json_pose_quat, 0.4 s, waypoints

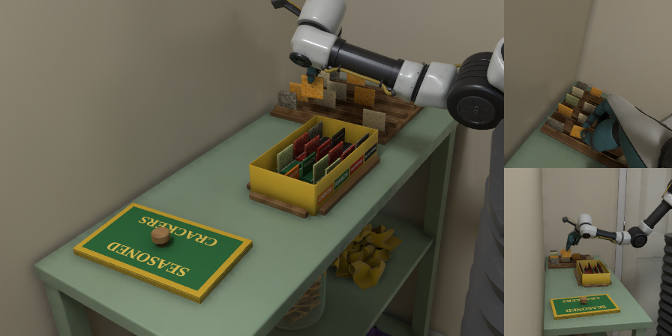R 503 -523 119, 33 -13 -94, -24 -97 6, 0, tips 15 39 124, 16 54 125, 7 44 71, -10 40 62, -21 39 57. Base. Camera 186 629 589, 33 -80 -50, -93 -35 -5
{"arm": {"position": [0.503, -0.523, 0.119], "rotation": [0.049, 0.977, -0.112, 0.172], "gripper": 0.000, "thumb": [0.015, 0.039, 0.124], "index": [0.016, 0.054, 0.125], "middle": [0.007, 0.044, 0.071], "ring": [-0.010, 0.040, 0.062], "little": [-0.021, 0.039, 0.057]}, "base": [0.000, 0.000, 0.000]}

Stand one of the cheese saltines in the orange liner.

{"arm": {"position": [0.503, -0.467, 0.139], "rotation": [0.018, 0.978, 0.047, 0.200], "thumb": [0.017, 0.049, 0.121], "index": [0.018, 0.043, 0.121], "middle": [0.007, 0.044, 0.067], "ring": [-0.010, 0.040, 0.058], "little": [-0.021, 0.039, 0.054]}}
